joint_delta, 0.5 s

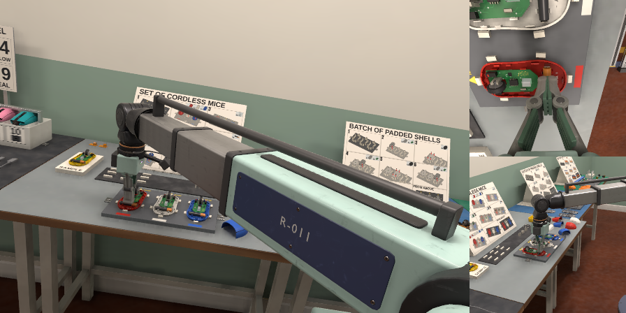R joints 50 87 146 146 0 -87 130, 536 -572 838, 0 0 -100, -1 100 0, 0. Torso joints 614. Camera 290 207 1275, -2 -94 -33, -99 -3 16

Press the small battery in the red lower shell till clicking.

R500500500500500498500500
